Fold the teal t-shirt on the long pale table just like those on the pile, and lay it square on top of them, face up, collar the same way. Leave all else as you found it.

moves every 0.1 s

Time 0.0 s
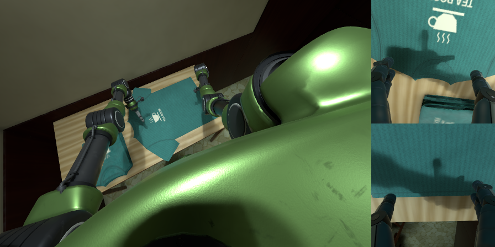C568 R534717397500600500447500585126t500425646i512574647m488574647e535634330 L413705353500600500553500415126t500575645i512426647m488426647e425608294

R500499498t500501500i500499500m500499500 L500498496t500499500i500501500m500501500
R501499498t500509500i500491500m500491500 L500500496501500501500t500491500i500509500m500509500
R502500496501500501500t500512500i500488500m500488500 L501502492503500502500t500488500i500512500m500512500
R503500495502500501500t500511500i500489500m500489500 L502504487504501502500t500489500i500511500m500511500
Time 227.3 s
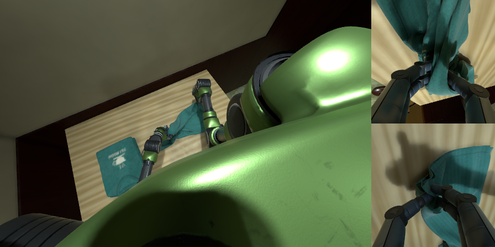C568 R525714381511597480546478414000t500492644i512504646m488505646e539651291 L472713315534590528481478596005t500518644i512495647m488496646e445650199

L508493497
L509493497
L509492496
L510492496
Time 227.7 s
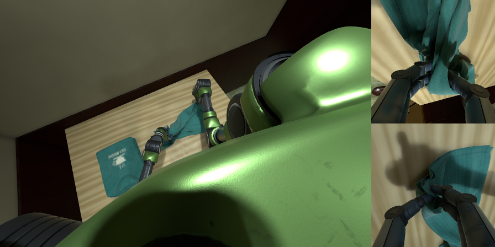C568 R526714381511597480546478414000t500492644i512504646m488505646e540651291 L474712314534590527481478596005t500518644i512496647m488496646e445650198

L510491497
L511491497
L511490497
L512490497
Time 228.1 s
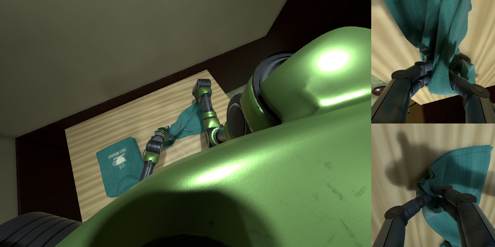C568 R526714381511597480546478414000t500492644i512504646m488505646e540651291 L475711313533590527481478596005t500519644i512496647m488496646e444650197

L513491497
L514492497
L514492497
L514492497
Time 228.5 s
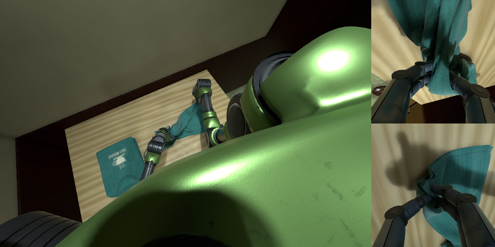C569 R526714381511597480546478414000t500492644i512504646m488505646e540651291 L477711313533590527481478596006t500519644i512496647m488496646e444650197

L514492496
L514492496
L514492497
L515491497
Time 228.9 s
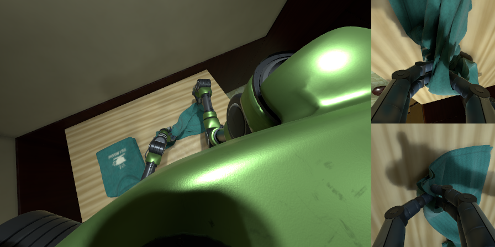C569 R526714381511597480546478414000t500492644i512504646m488505646e540651291 L479711312533590527481478596006t500519644i512496647m488496646e443649197

L515491497
L515492497
L514492497
L514492497
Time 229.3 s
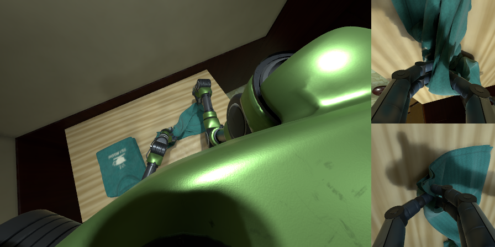C569 R526714381511597480546478414000t500492644i512504646m488505646e540651291 L481711311533590527481478596006t500519644i512496647m488496646e442649197

L514491497
L515492497
L515492497
L515492497
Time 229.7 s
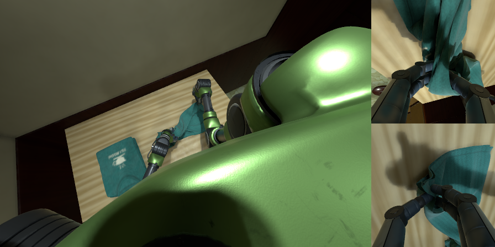C569 R526714381511597480546478414000t500492644i512504646m488505646e540651291 L483711310533590527481479596006t500519644i512496647m488496646e442649197

L514491497
L514491497
L515492497
L515492497
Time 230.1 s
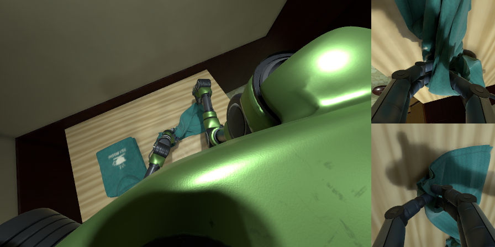C569 R526714381511597480546478414000t500492644i512504646m488505646e540651291 L485711309533590527481478596006t500519644i512496647m488496646e441649197

L515492497
L514491498
L515491498
L515491497
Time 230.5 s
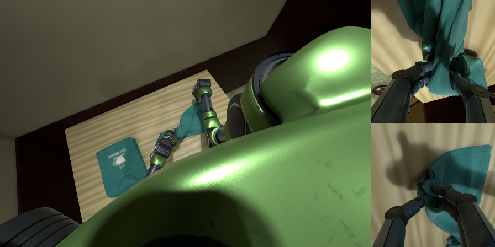C568 R526714381511597480546478414000t500492644i512504646m488505646e540651291 L487711309533590527481479596006t500519644i512496647m488496646e440649197

L515492497
L515492497
L515491497
L515491498
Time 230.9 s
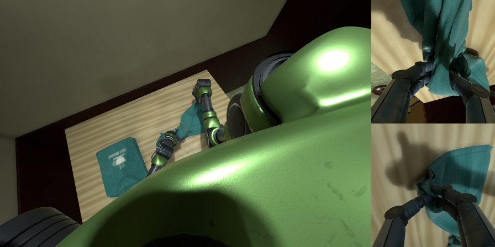C568 R526714381511597480546478414000t500492644i512504646m488505646e540651291 L489711308533590527481479596006t500519644i512497647m488496646e440649198

hold
hold
hold
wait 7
B499499500
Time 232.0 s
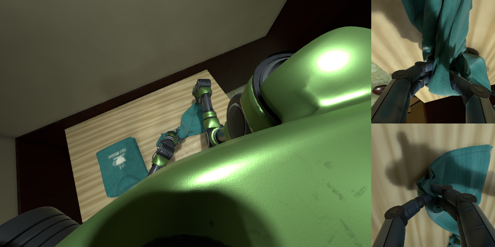C568 R526714381511597480546478414000t500492644i512504646m488505646e540651291 L489711308533590527481479596006t500519644i512497647m488496646e439649198

B497498500
B496498500
L510491499 B496497500
B496496500
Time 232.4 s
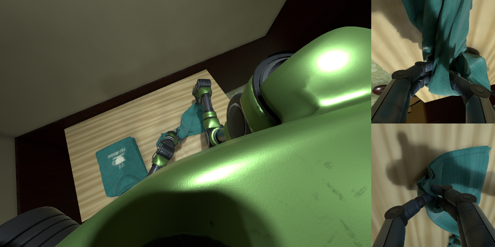C568 R526714381511597480546478414000t500492644i512504646m488505646e540651291 L489711308533590527481479596006t500519644i512497647m488496646e439649198

B495496500
B493496500
B492495500
B492494500
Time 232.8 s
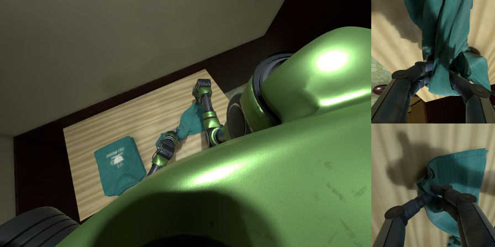C569 R526714381511597480546478414000t500492644i512504646m488505646e541651290 L490711307533590527481479596006t500519644i512497647m488496646e440649198

B492494500
B491493500
B490493499
B490493499
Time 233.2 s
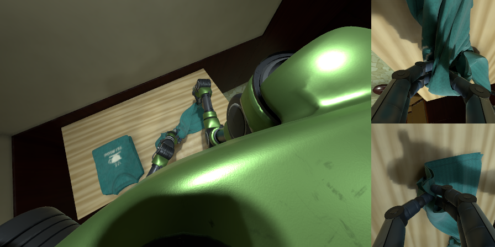C569 R526714381511597480546478414000t500492644i512504646m488505646e540651291 L489711308533590527481479596006t500519644i512497647m488496646e440649198

B489492500
B488491500
B488491500
B488491500
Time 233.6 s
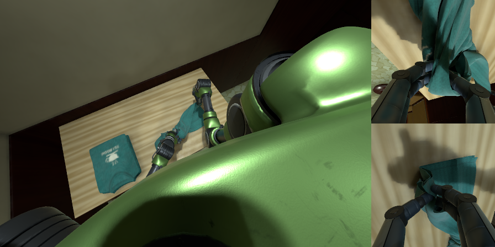C568 R526714381511597480546478414000t500492644i512504646m488505646e540651291 L489711308533590527481479596006t500519644i512497647m488496646e439649198

B487491500
B487491500
B487491500
B487490500
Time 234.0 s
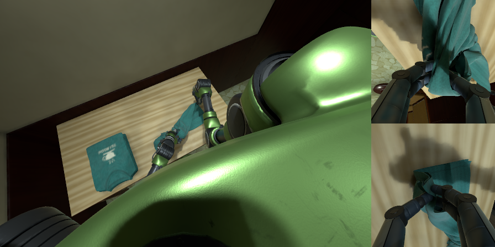C569 R526714381511597480546478414000t500492644i512504646m488505646e540651291 L489711308533590527481479596006t500519644i512497647m488496646e439649198

B486490499
B486490499
B486490500
B486490500
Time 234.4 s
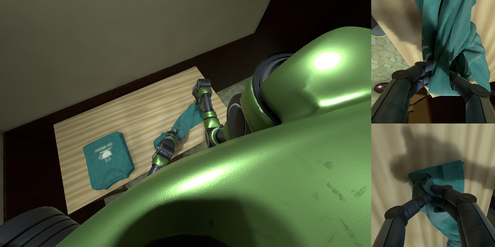C569 R526714381511597480546478414000t500492644i512504646m488505646e540651291 L489711308533590527481479596006t500519644i512497647m488496646e439649198

B486490500
B486490500
B486490500
B486490500
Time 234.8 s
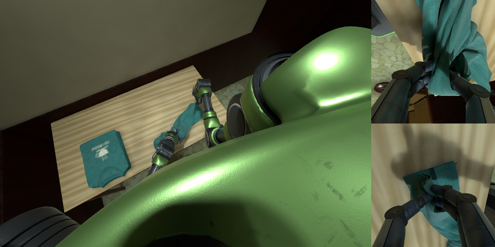C569 R526714381511597480546478414000t500492644i512504646m488505646e540651291 L489711308533590527481479596006t500519644i512497647m488496646e440649198

B486490500
B487490500
B487491499
B488491499
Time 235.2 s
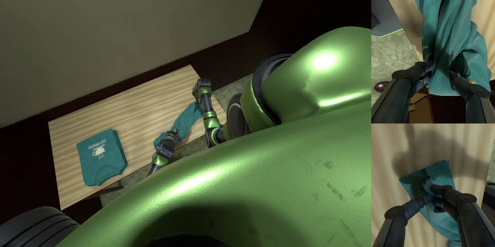C568 R526714381511597480546478414000t500492644i512504646m488505646e540651291 L489711308533590527481479596006t500519644i512497647m488496646e439649198

B488491500
B489492500
B489492500
B489492500
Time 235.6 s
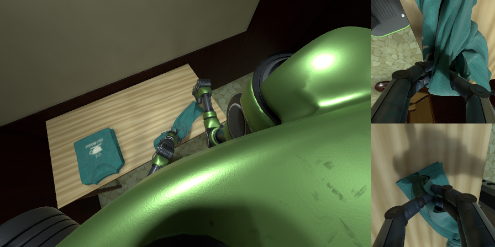C569 R526714381511597480546478414000t500492644i512504646m488505646e540651291 L489711308533590527481479596006t500519644i512497647m488496646e439649198

B490493500
B491494500
B491494500
B492494500
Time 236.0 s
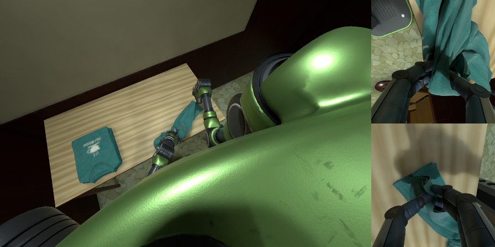C569 R526714381511597480546478414000t500492644i512504646m488505646e540651291 L489711308533590527481479596006t500519644i512497647m488496646e439649198

B493495500
B494495500
B494496500
B495496500
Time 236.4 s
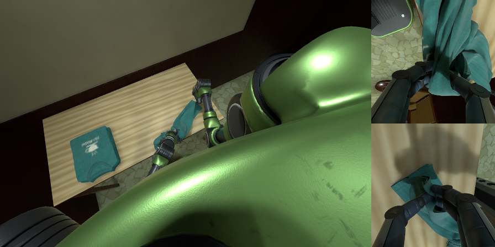C569 R526714381511597480546478414000t500492644i512504646m488505646e540651291 L489711308533590527481479596006t500519644i512497647m488496646e439649198

B496497499
B497498499
B497498500
hold
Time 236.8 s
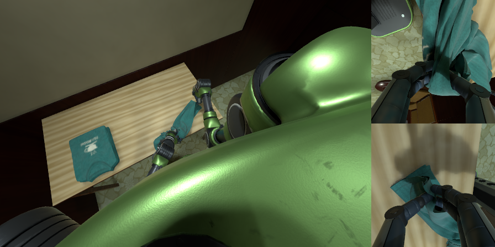C569 R526714381511597480546478414000t500492644i512504646m488505646e540651291 L489711308533590527481479596006t500519644i512497647m488496646e439649198

hold
hold
L502499498500500500500
hold
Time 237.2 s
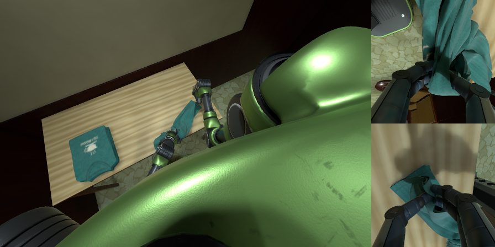C569 R526714381511597480546478414000t500492644i512504646m488505646e540651291 L489712308533591527481479596006t500519644i512497647m488496646e439649198

hold
hold
hold
hold
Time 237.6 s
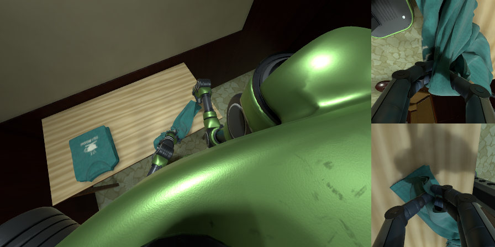C568 R526714381511597480546478414000t500492644i512504646m488505646e540651291 L488713308532591526481479596006t500519644i512497647m488496646e439649198

hold
L506494500
hold
hold
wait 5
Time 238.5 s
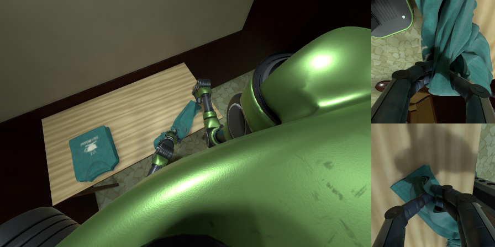C568 R526714381511597480546478414000t500492644i512504646m488505646e540651291 L488713308533591526481479596006t500519644i512497647m488496646e439649198

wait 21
B499499500
B497498500
B495497500
B494497500
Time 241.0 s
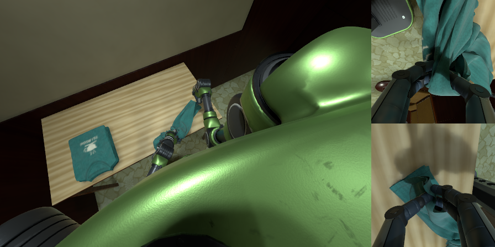C569 R526714381511597480546478414000t500492644i512504646m488505646e540651291 L488713307533591526481479596006t500519644i512497647m488496646e440649198

B494496500
B493495500
B491494500
B490494500
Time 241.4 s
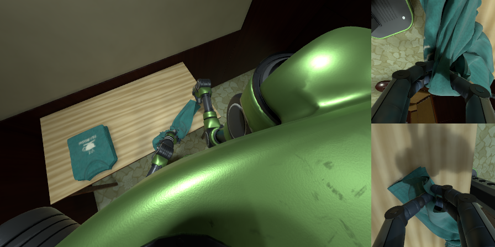C569 R526714381511597480546478414000t500492644i512504646m488505646e541651290 L488713307532591526481479596006t500519645i512497647m488496646e440649198

B489494500
B489493499
B488492499
B487492500
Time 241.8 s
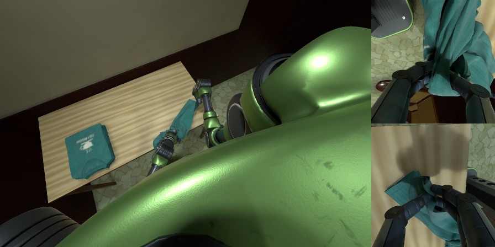C568 R526714381511597480546478414000t500492644i512504646m488505646e540651291 L488713308532591526481479596006t500520645i512497647m488496646e440649198

B487492500
B487491500
B486491500
B485491500
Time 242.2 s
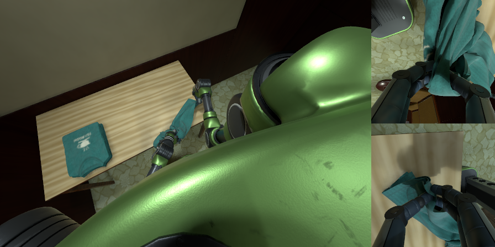C569 R526714381511597480546478414000t500492644i512504646m488505646e540651290 L488713307532591526481479596006t500520645i512497647m488496646e440649198

B486491500
B486491500
B486492500
B486492500
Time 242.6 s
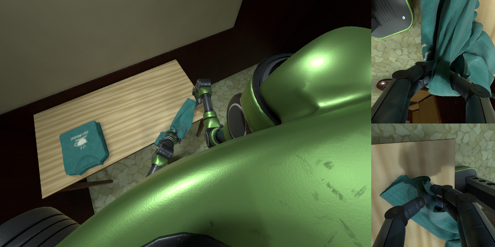C569 R526714381511597480546478414000t500492644i512504646m488505646e540651291 L488713307532591526481479596006t500520645i512497647m488496646e440649198

B487492500
B487492500
B488492500
B489492500
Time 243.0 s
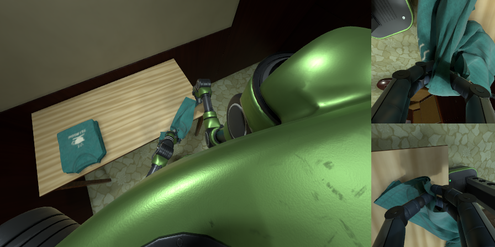C568 R526714381511597480546478414000t500492644i512504646m488505646e540651291 L488713308532591526481479596006t500520645i512497647m488496646e440649198

B490493500
B490494500
B491495500
B492495500
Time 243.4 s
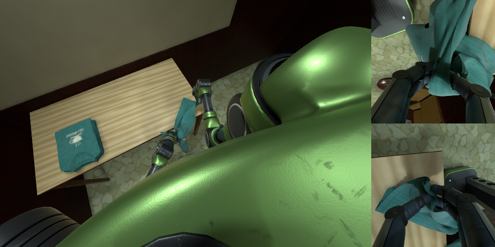C569 R526714381511597480546478414000t500492644i512504646m488505646e540651291 L488713307532591526481479596006t500520645i512497647m488496646e440649198

B493496500
B494496500
B496497500
B497498500
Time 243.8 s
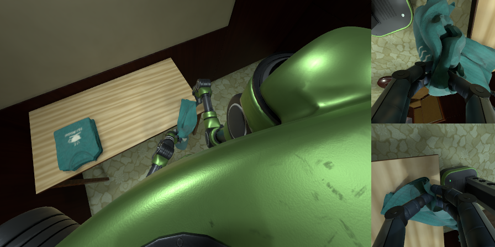C568 R525714381510598480546478414000t500492644i512504646m488505646e539651292 L489711308533590527481479596005t500519644i512496647m488496646e438650199

hold
hold
L497500500
hold
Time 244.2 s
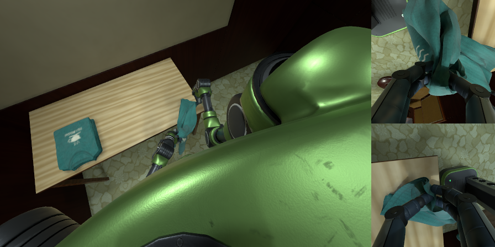C568 R525714382511597480546478414000t500492644i512504646m488505646e539651292 L489711309533591527481479596005t500519644i512496647m488496646e438650199

hold
hold
hold
hold
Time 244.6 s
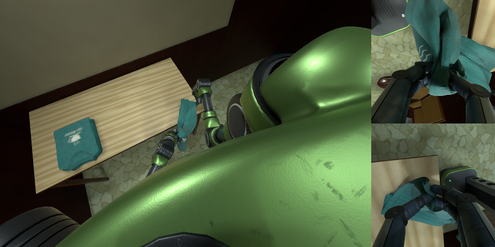C568 R525714382510598480546478414000t500492644i512504646m488505646e539651292 L488711308533591527481479596005t500519644i512496647m488496646e438650199

hold
hold
hold
hold
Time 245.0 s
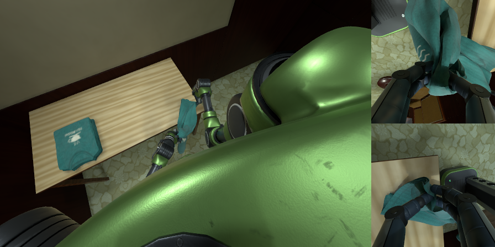C568 R525714382511597480546478414000t500492644i512504646m488505646e539651292 L489711308533591527481479596005t500519644i512496647m488496646e438650199

hold
hold
hold
hold
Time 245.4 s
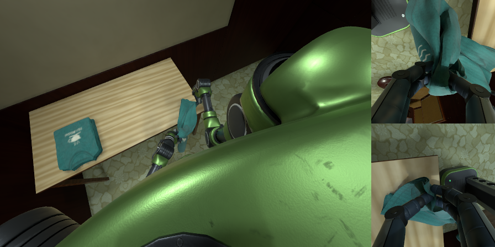C568 R525714382510597480546478414000t500492644i512504646m488505646e539651292 L488711308533591527481479596005t500519644i512496647m488496646e438650199

hold
hold
hold
hold
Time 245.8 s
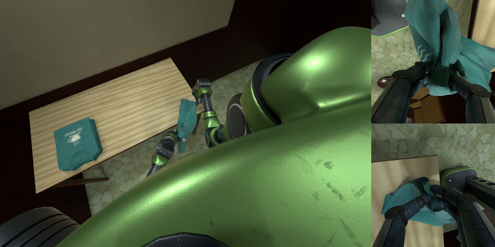C568 R525714382511597480546478414000t500492644i512504646m488505646e539651292 L489711308533591527481479596005t500519644i512496647m488496646e438650199

hold
hold
hold
hold
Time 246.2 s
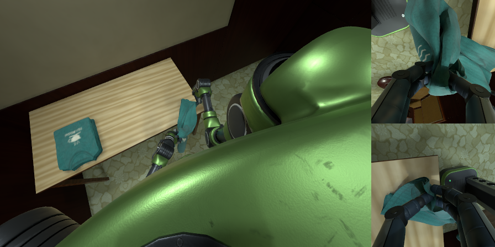C568 R525714382511597480546478414000t500492644i512504646m488505646e539651292 L488711308533591527481479596005t500519644i512496647m488496646e438650199

hold
hold
hold
hold
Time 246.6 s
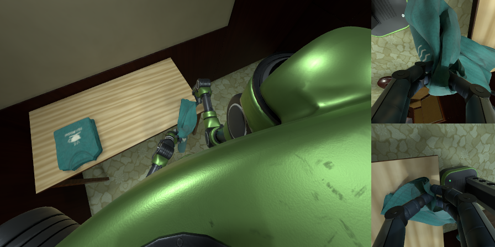C568 R525714382510597480546478414000t500492644i512504646m488505646e539651292 L488711308533591527481479596005t500519644i512496647m488496646e438650199

hold
hold
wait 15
R504494495502500501500 L496495497501498502500
R507488490505500503500 L491490495501497503500
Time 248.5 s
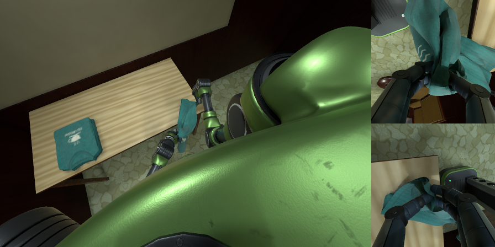C568 R525714382510598481546478414000t500492644i512504646m488505646e539651291 L488711308533591527480479596005t500519644i512496647m488496646e438649199

R511483485507500504500 L486484493501495505500
R513479482509500505500 L483481492501494506500
R515476480510500505500 L481478491502493508500
R517474479511500506500 L479476491502492509500
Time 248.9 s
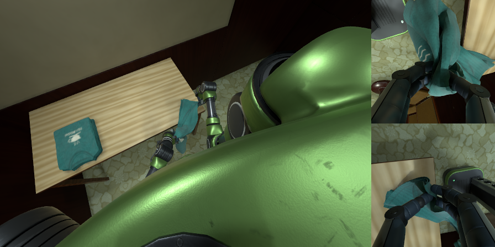C568 R529707376505599490547489412000t500492644i512504646m488505646e541652280 L483705306524592530476476594005t500519644i512496647m488497646e436648196

R518473478512500506500 L477475490502491509500
R519472476513500507500 L476473490502491509500
R520470475513500507500 L475472489502491510500
R520469474513500507500 L475471489502491510500
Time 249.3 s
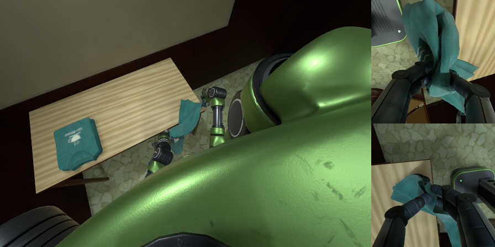C568 R536698369496600506547507412000t500492644i512504646m488505646e540651265 L474696303511593534469471590005t500519644i512497647m488497646e433647192

R520469474513500507500 L474472489502490510500
R520470475513500507500 L474472490502490510500
R518473478512500506500 L475473490502490510500
R513481484509500504500 L478476491502491509500
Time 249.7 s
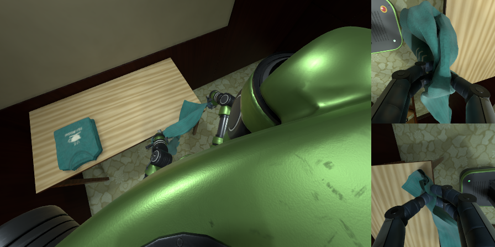C568 R542687361488597521546524415000t500492644i512504646m488505646e534648253 L465687300496593536463465586005t500519644i512497647m488497646e430646190

L485484494
L493492497501497504500
L498497499500499502500
Li500522487
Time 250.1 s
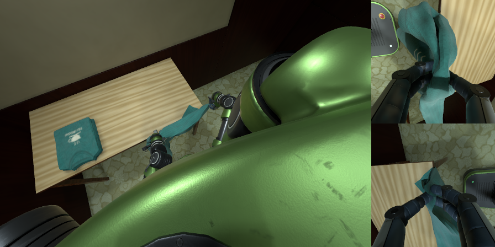C568 R544685360486596525546529416000t500492644i512504645m488505646e531648250 L461683299489592537460462583005t500519644i512497647m488497646e430646190

hold
R500499499
hold
hold
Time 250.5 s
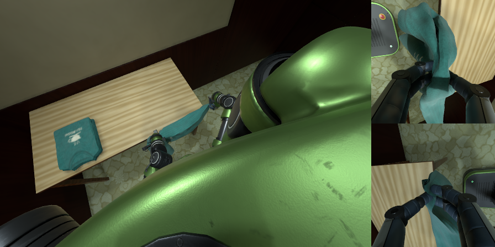C568 R544685360486596525546528416000t500492644i512504645m488505646e531648250 L461683299489592537460462584005t500519644i512496647m488497646e430646190

hold
hold
hold
hold
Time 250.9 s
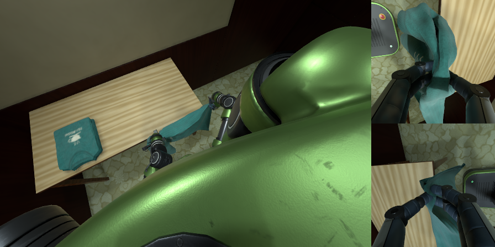C568 R544685359486596525546528416000t500492644i512504645m488505646e531648250 L461683299489592537460462584005t500519644i512497647m488497646e430646190

hold
hold
hold
hold
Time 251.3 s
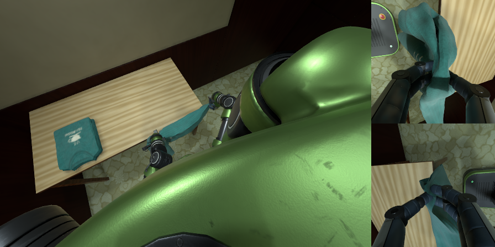C568 R544685359486596525546528416000t500492644i512504645m488505646e532648250 L461683299489592537460462584005t500519644i512496647m488497646e430646190

hold
hold
hold
hold
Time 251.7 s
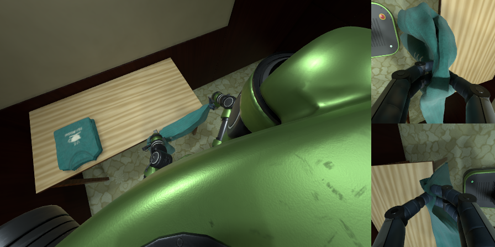C568 R544685359486596525546528416000t500492644i512504645m488505646e531648250 L461683299489592537460462584005t500519644i512496647m488497646e430646190

hold
hold
hold
hold
